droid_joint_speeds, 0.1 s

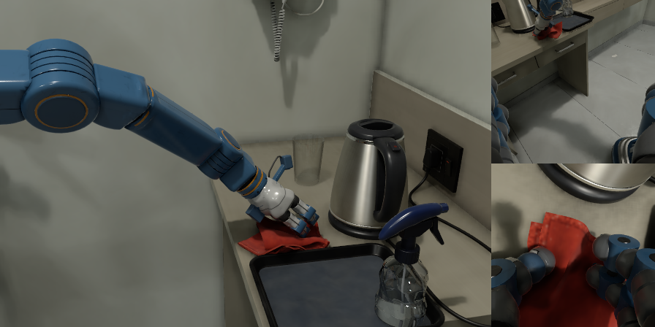R joints 37 75 16 49 78 -26 -29, 661 -547 770, 51 -48 -72, -44 -86 26, 27, tips 0 -26 116, 15 25 118, -15 23 117. L joints 26 43 7 111 57 62 -64, 436 94 963, 7 -96 -25, -100 -6 -4, 115, tips 0 72 116, 15 -71 117, -15 -71 117. Torso joints 173. Camera -122 -954 1261, 77 51 -39, 55 -83 -1

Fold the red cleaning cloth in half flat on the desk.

[0.04, -0.02, -0.01, 0.01, 0.04, 0.07, -0.22, 0.84, 0.000, 0.000, 0.000, 0.000, -0.012, 0.000, 0.000, 0.000, 0.000, 0.00, 0.00, 0.00, 0.00, 0.00, 0.00, 0.00, 0.00, 0.000, 0.000, 0.000, 0.000, 0.000, 0.000, 0.000, 0.000, 0.000, 0.000]
